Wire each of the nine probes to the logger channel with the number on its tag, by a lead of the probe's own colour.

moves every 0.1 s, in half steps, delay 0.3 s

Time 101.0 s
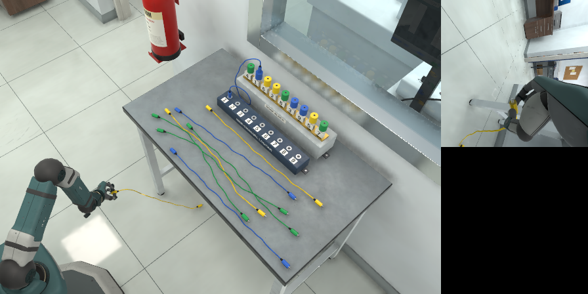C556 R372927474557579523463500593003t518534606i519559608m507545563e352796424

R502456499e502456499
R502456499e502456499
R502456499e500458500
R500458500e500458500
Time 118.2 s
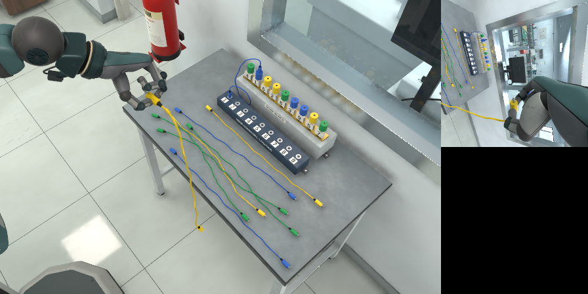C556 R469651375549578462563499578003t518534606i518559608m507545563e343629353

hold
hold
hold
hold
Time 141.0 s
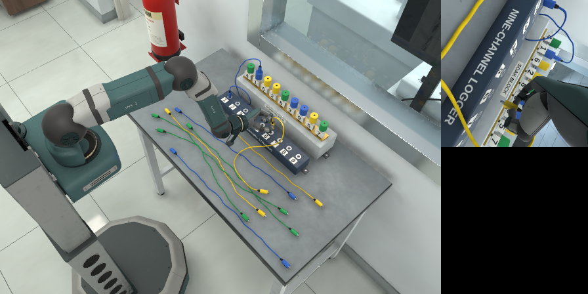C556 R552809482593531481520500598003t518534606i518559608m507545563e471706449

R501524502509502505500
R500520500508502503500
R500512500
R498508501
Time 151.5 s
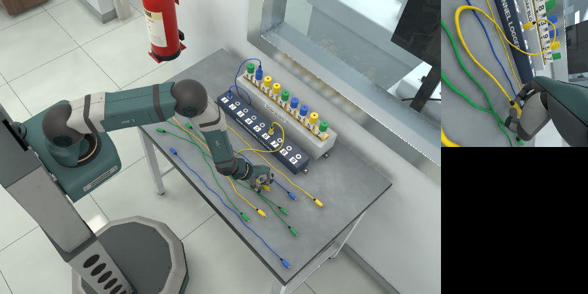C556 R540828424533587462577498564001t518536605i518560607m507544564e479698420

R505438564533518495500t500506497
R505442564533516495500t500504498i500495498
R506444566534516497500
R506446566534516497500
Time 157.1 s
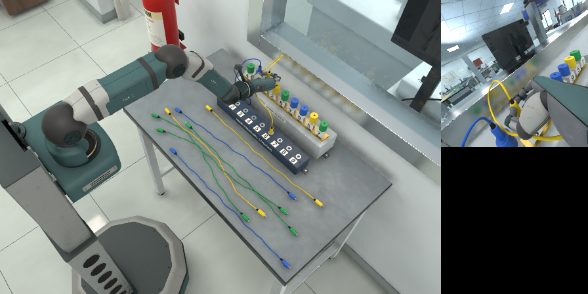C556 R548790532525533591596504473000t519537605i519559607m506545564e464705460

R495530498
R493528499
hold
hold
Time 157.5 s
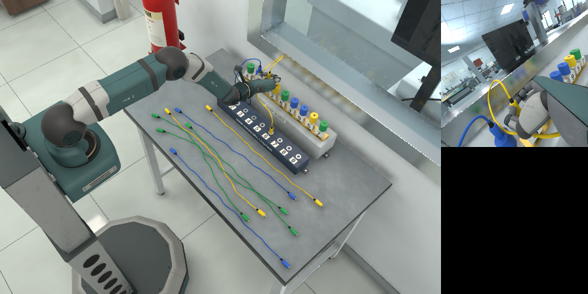C556 R548791532525532591596504473000t521538605i519559607m507545563e464706460

R496526500
R496528500
R496530500
hold
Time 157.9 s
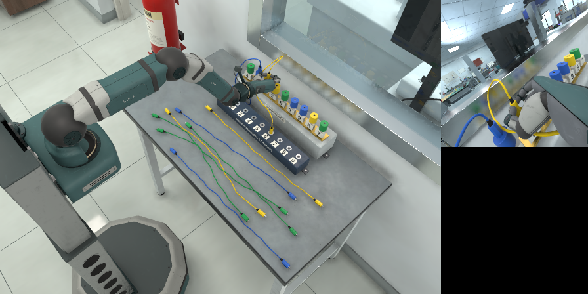C556 R548792532525532591596504473000t521538605i519560608m507545563e464707461

hold
R497512499
R499498498t500515491i503483490
R499496498t500505497i501494497
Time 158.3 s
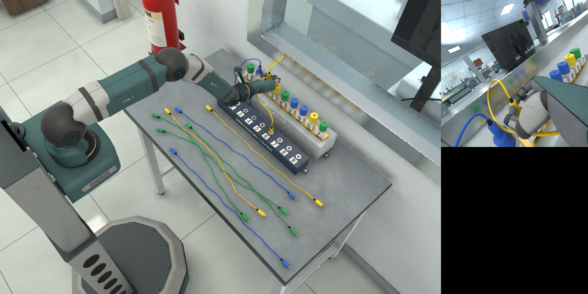C556 R548792533525532591596503473000t521538604i519559607m507545563e464708461

Rt501499500i500501500
Rt501497500i500503500
Rt501496500i500504500
Rt499493500i499505499m500499505
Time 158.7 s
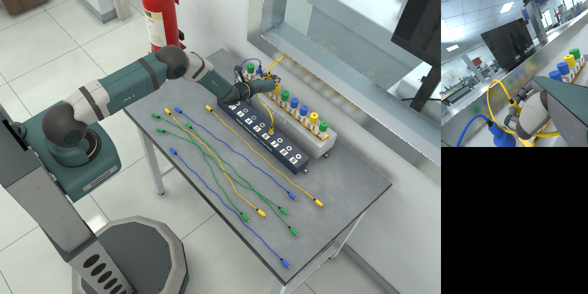C556 R548792532524533591596505473001t520537605i519560608m507545563e464705460

Rt498494501m500499506
Rt497496501i499502500m500500506
R500498496t498498501m500500506
R495484476500502500500m500500506
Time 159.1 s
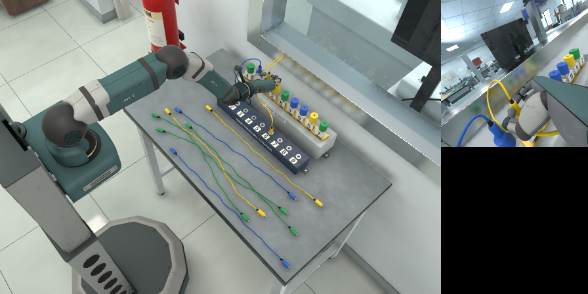C556 R548792532524533591596505472008t520531605i518565608m507544565e464705460

R489466454500504500500
R484436443500506500500
R480418450497504499500
R469426464483498497500
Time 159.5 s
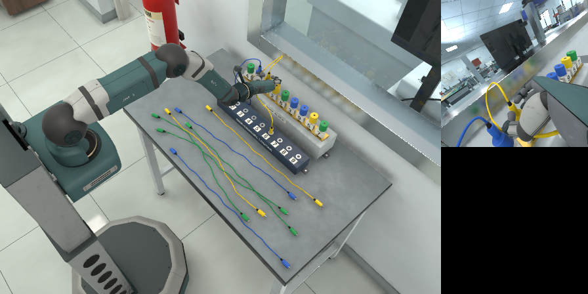C556 R547790529526533591596505471012t518528606i517566608m507544573e464703460

R460452477471490494500
R455476491464486495500
R455492500464484495500
R457502503464482495500
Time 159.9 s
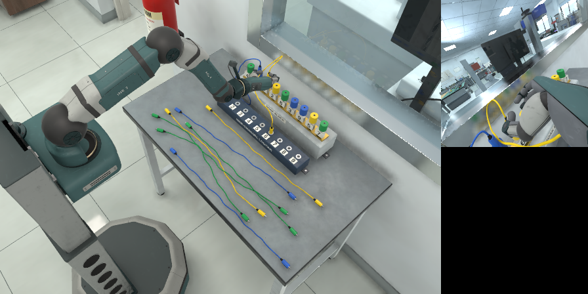C556 R542776519527539588596501471012t518528606i517566608m507544574e462685455

R458506505464480495500
R461508506466480494500
R461510508467480496500
R461512508467478496500
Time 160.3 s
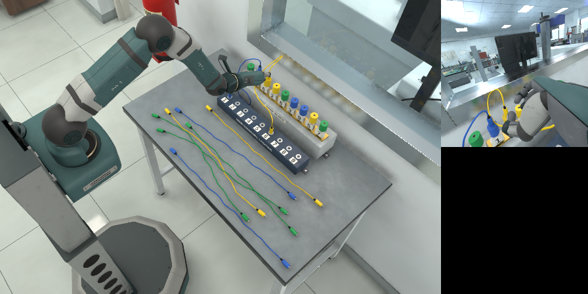C556 R533775518519560578598491483012t518528606i517566608m507544574e458674454

R461510508467478496500
R461512506469476495500
R461510508471476494500
R461514508471476494500
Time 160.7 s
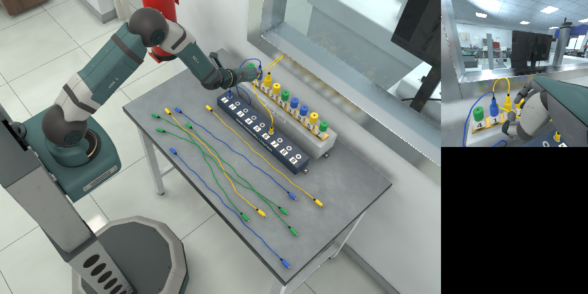C556 R524778518510577563599486501012t518528606i517566608m507544574e454669454

R459516507470474497500
R459516507471474496500
R461516508471472496500
R460520509471472496500
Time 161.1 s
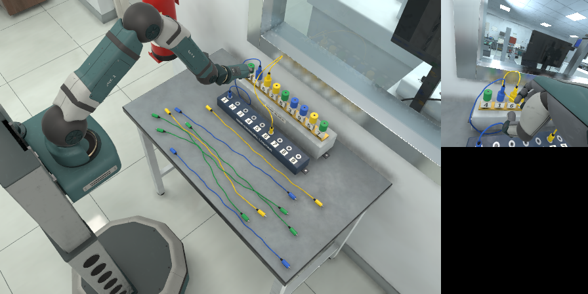C556 R516781519504589546596484522012t518528606i517566608m507544574e451666455

R459524507473472495500
R459530507475470494500
R457536508476470496500
R455548508476470496500
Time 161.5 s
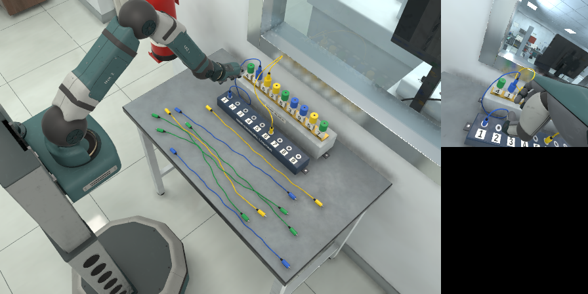C556 R508785519500596529590488541012t518528606i517566608m507544574e448665457

R451562508479470497500
R453582508483476497500
R457598508488482499500
R465608506493488499500
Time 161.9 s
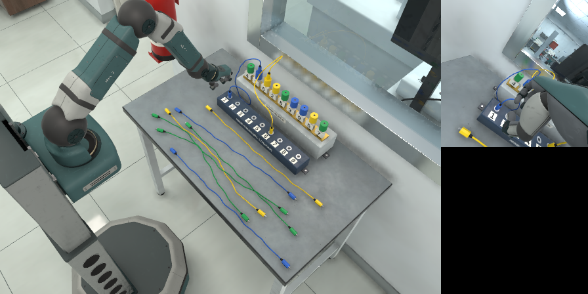C556 R498794520499600509577495564012t518528606i517566608m507544574e447667461

R471608505497492499500
R482594504499496498500
R492574502500498500500
R497542499
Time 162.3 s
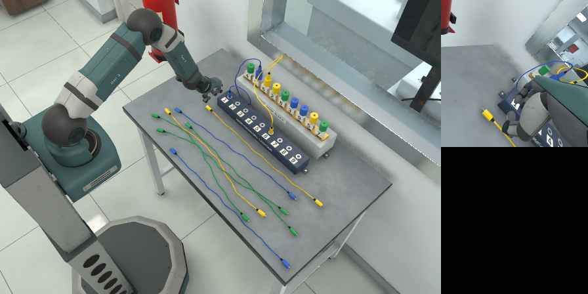C556 R490815521499600501568500573012t518528606i517566608m507544574e448680469

hold
hold
Ri500503501
R504508503i499504501
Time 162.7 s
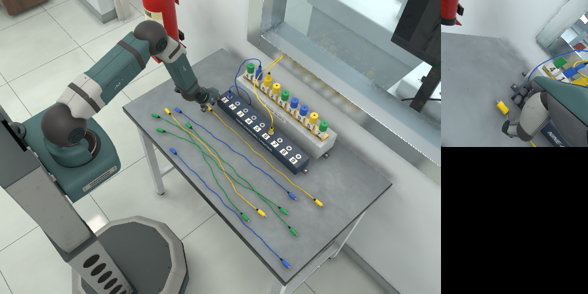C556 R488827521500600501567499574011t518528606i518564607m507544574e450693473

R502526508496498502500
R500544513495498504500i499505502
R502554513
R508556512t500505500i500499502
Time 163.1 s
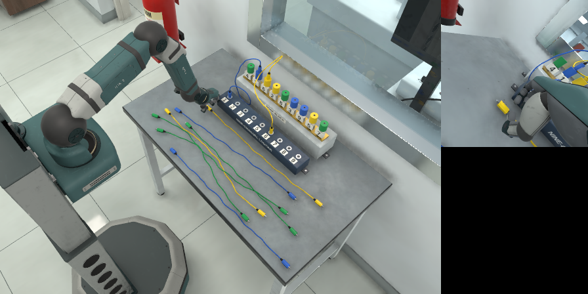C556 R488828521501600502567498574010t518528606i518563607m507544574e450694473

R514546511i500496501
Ri500499499
Rt500503501
hold
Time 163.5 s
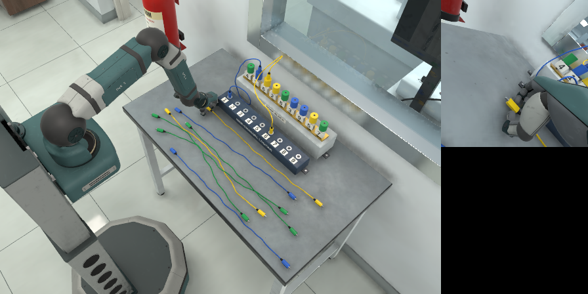C556 R488836523501600502566498575007t518531606i518563607m507543573e450701474

hold
Rt500502500
hold
hold
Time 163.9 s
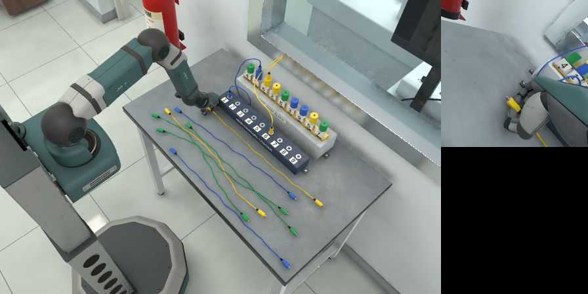C556 R487836523500600500566499575004t518534606i519563607m507543573e451702474

Rt500497500
R504504500500504504500t500498500i499500500m500500499
R504504500505512506500m500500498
R504502498513522509500
R503502496520530513500m500500498
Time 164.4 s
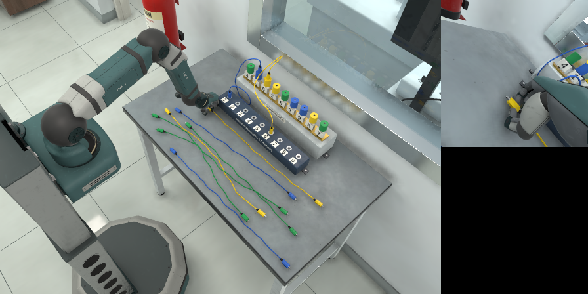C556 R487836523500600500566500576004t518535606i519563607m507543573e451702474

R505502496522532514500
R505502493525534515500
R506502490525534515500
R509502487528536515500
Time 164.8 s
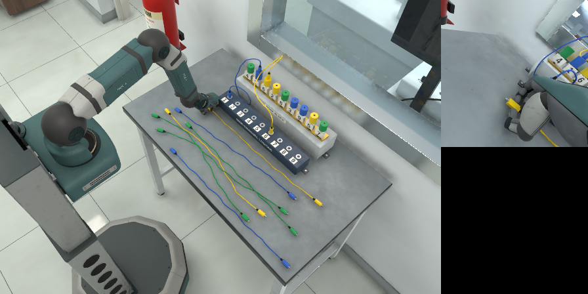C556 R487836524497599510574496567004t517534605i520563607m507543571e451702474

R512502483531540518500
R511502481535544521500
R507500492501500502500 B500500500
hold
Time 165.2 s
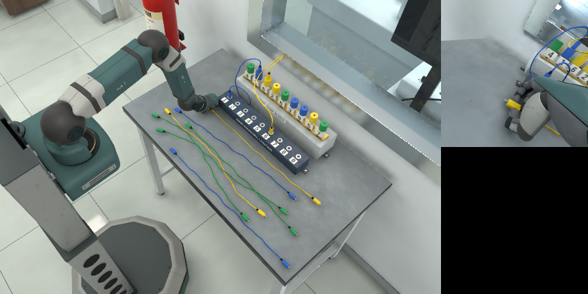C556 R486836526494597522583493555002t517535603i522561607m507543571e451704474

hold
hold
Rt499499501i498501500
R505500497
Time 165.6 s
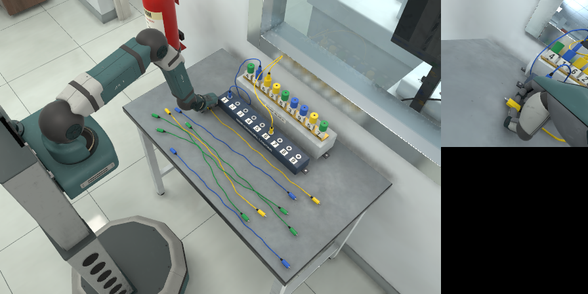C556 R486836526495598520581492558002t519535604i520562607m507543571e451704474

R506500495
R504500494
R493500490503510512500
R484498486500510513500
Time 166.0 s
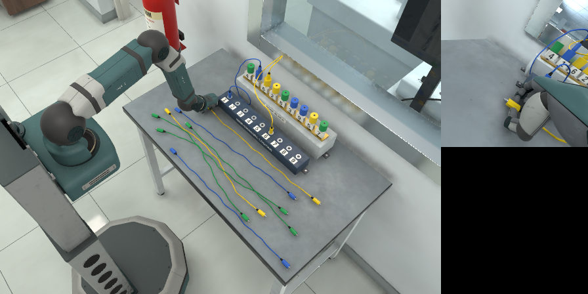C556 R486836525495598520581492559002t519535604i521561607m507543571e451704475

R476498483498508514500
R473498482500510513500t499500501i497498500
R481496489510520515500
R490498503519526515500
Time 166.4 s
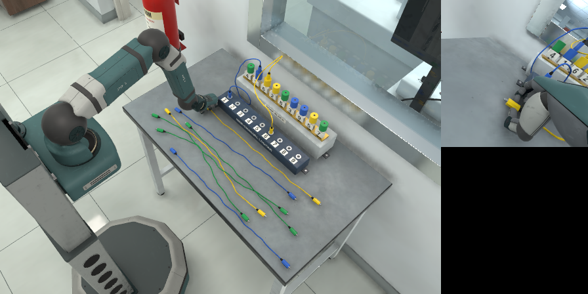C556 R485836524493598517580496560004t518535605i521564607m507543571e451703475

R492500506520530515500t500501500
R495500503522528514500
R497500499523528511500
R501502497525528510500
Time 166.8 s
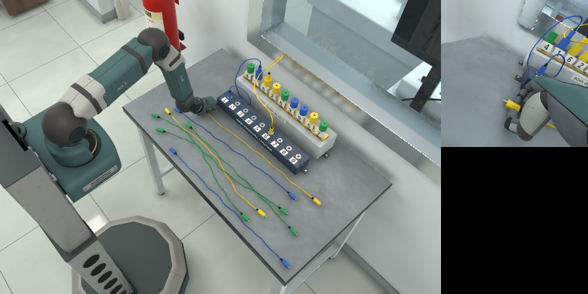C556 R482836522486596525588500548003t517534606i518562608m507543571e450701474

R501502497525526510500
R503500496527524509500
R503500496529524508500
R503502496529522508500
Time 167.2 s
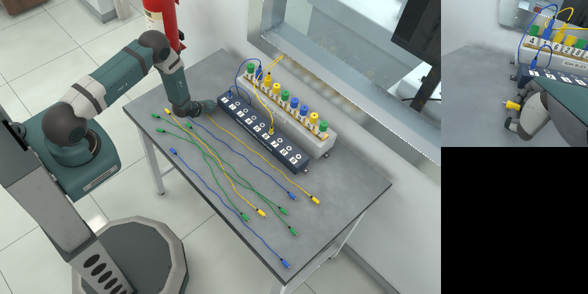C556 R481836523485589544595501530003t517535606i518562608m507543571e450704475

R502502499528520507500
R501502497525516506500
R501504497514508502500
Rt500499500i500501500
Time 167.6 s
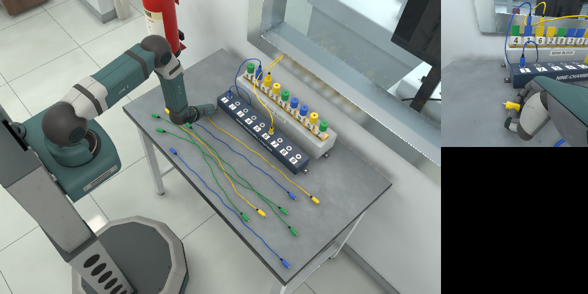C556 R481835524489577562599503514003t517535606i518562608m507543570e451708475

R500504500502500499500
Rt500499500
hold
hold
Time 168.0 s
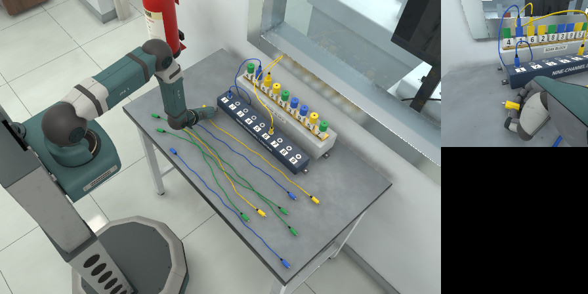C556 R482835523492571570600503509003t518534606i518562607m507543570e451712475

Ri500500501m500500503
Rt500503499i500498499m500500504
Rt501508497i501493497m500500501
Rt502513494i502488494m500500497
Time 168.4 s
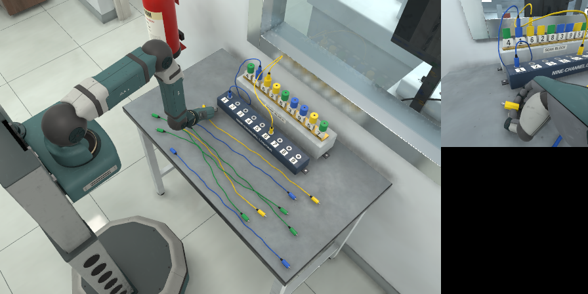C556 R482835523492571570600503509004t517533606i518562607m507543570e451712475

Rt501513493i502488494
R498500501t501512494m500500497
Rt501511494i502490495m500500497
Rt501508496i501492497m500500497
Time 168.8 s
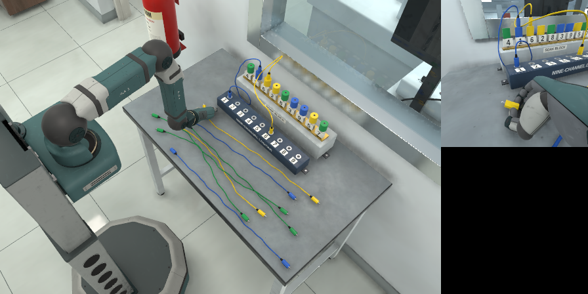C556 R482835523492571570600503509000t518536605i518560606m507543570e451712475

R501500502t501505497i501495498m500500497
Rt501504498i501496499m500500497
R503482501t500503499i500497500
R504454498t500502499i500498499m500501499
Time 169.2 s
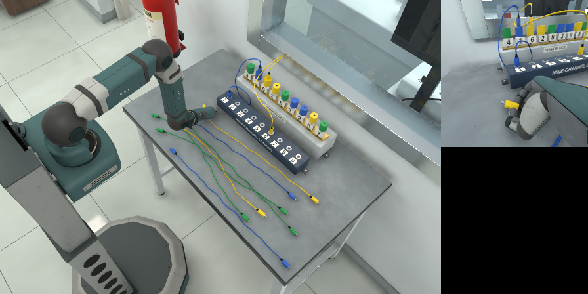C556 R482835523492571570600503509000t518536606i518560607m507543566e451712475

R513428496495496494500t500504498i500496498m500502499
R524416495489492487500
R536418496484488481500t501506497i501494497
R544428494480486477500t501506498i501495498
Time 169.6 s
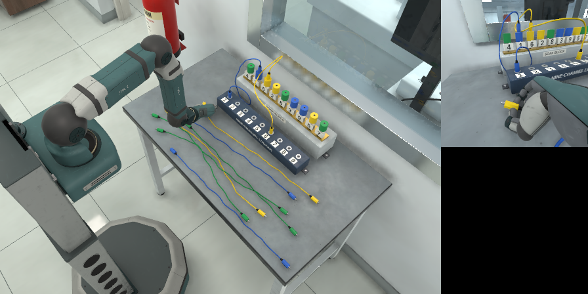C556 R482829523492571570600502509002t518535606i518560607m507544564e451708475

R548438494479484475500
R551444495479484475500i501495498m500500499
R548448494477482476500
R548448494476482474500
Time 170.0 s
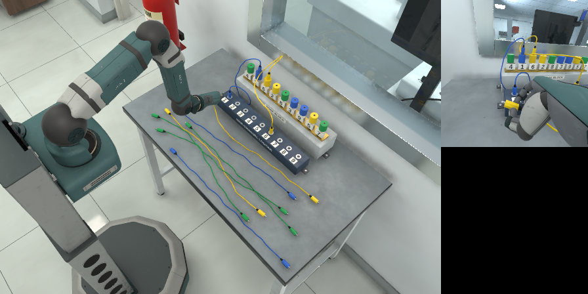C556 R491813522497580560598489518002t518536606i518560607m507545563e452691470

R548448494477482476500
R548448494477484476500
R548450494477484476500
R549450496477482476500
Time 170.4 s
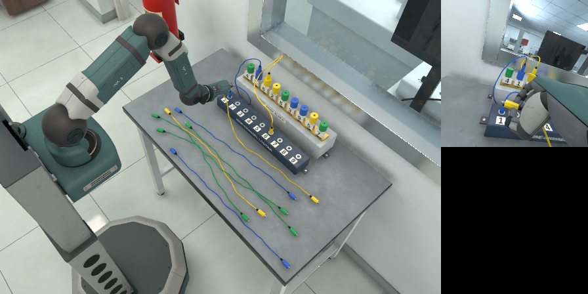C556 R501802520507589546591476533002t518536606i518560607m507545562e453681465

R549452496475484476500
R550454493475484476500
R550456493475484476500
R548458494475484476500
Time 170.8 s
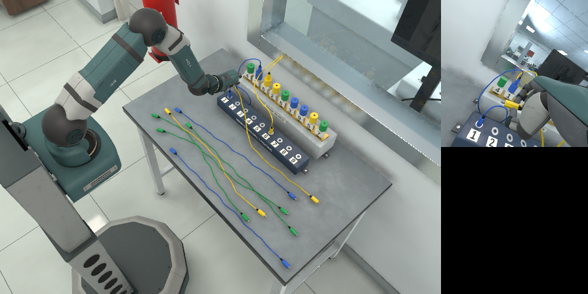C556 R512792519518593532581468549002t518536606i518560607m507545562e452674461

R548460494475484476500
R548464494475484476500
R551466495473484477500
R551468495473484477500
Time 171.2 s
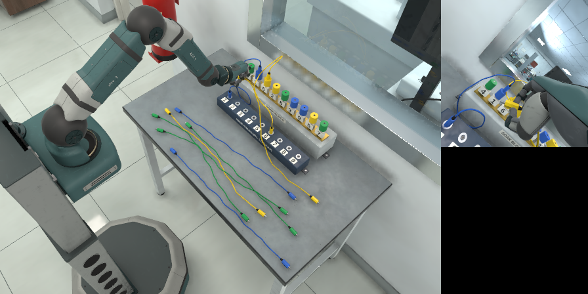C556 R523783517531593518568465564002t518536606i518560607m507545562e452670457

R553472494474484479500t500505498
R553476494474484479500t500506497i501494497
R553484494473484477500t500507496i501492496
R554488496475484476500t501509496i502491496
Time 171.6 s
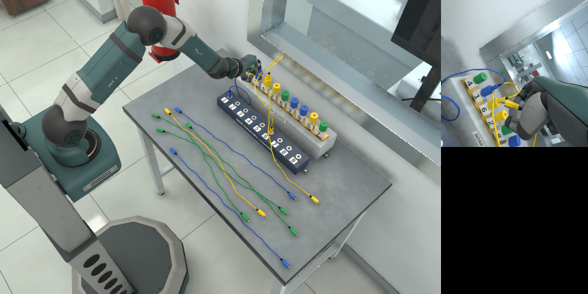C556 R534776515544590505554469578002t518536606i518560607m507545562e453668454

R556494495473484477500t501510495i502490495
R556498495473484477500t501511494i502489494
R556508495474484479500
R556514495474484479500
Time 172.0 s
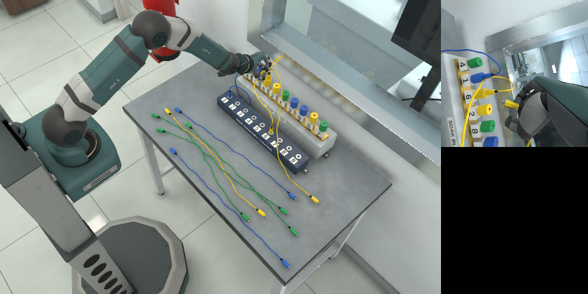C556 R544773514556583496541476588001t518536606i518560607m507545562e456671454

R549534496475486481500t501509495i502491495
R539556499480488485500t501510495i502490495
R524568499488492490500
R510566502495496494500
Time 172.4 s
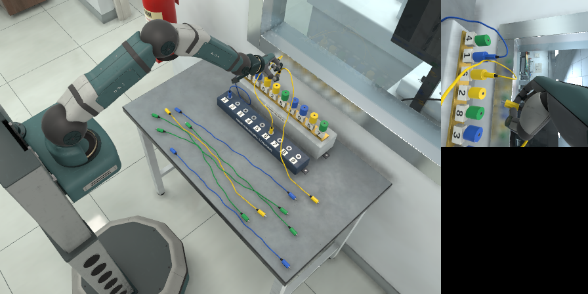C556 R558774513570570488526491596001t518537606i518559607m507545562e460678454

R499546503t501508496i502492496
R496520502t500505498i501495497
Rt500503499i500496498
hold
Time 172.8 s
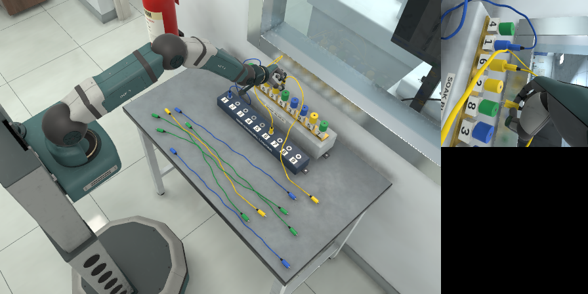C556 R562787513575564486521497598001t518536606i518559607m507545562e464691456

hold
Rt501505498
R499498503
R498498514506502499500
